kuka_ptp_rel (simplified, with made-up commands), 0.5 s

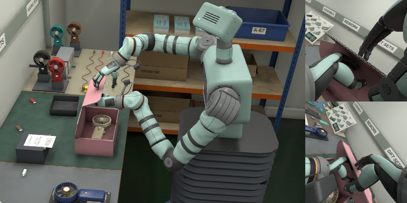R joints 82 41 -50 110 84 -101 81, 518 -17 265, 11 1 -99, 88 47 10, 57, tips 13 5 104, 18 76 105, 3 74 105. L joints 34 4 -32 108 -11 -71 143, 572 -15 212, 70 -69 -21, -70 -71 0, 38, tips 13 -13 104, 18 -62 105, 3 -65 105. Torso joints 227. Base. Camera 341 1497 1162, -1 -85 -53, -100 -3 7

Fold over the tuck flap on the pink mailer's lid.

R: PTP_REL {A1 -5.35, A2 -1.13, A3 -2.31, A4 1.50, A5 -8.09, A6 2.92, A7 -0.07}
R: GRIP(52.3)
R: SET_index({index_x -1.1, index_y 0.4, index_z 0.0})
L: PTP_REL {A1 -4.21, A2 5.23, A3 -1.28, A4 -0.96, A5 -3.58, A6 6.81, A7 3.55}
L: GRIP(42.6)
L: SET_index({index_x 0.0, index_y -3.0, index_z -0.6})
SET_torso({t1 1.0})
